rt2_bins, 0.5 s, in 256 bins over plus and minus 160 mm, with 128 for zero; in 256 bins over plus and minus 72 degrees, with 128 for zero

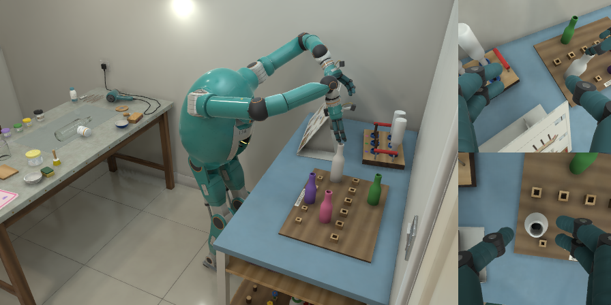R 626 4 241, 32 12 -94, 35 -94 0, 48, tips 0 -33 146, 12 32 147, -12 32 147. L 542 206 340, 72 -26 -64, -34 -94 1, 71, tips 0 44 145, 12 -44 146, -12 -43 146. Base. Camera 1109 -1456 1037, -51 69 -51, 81 59 -1

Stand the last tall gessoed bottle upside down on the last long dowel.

0 128 128 128 128 128 128 159 128 128 128 128 128 128 128 128 128 120 120 133 128 129 127 111 128 128 128 128 128 128 128 128 128 128 128 128
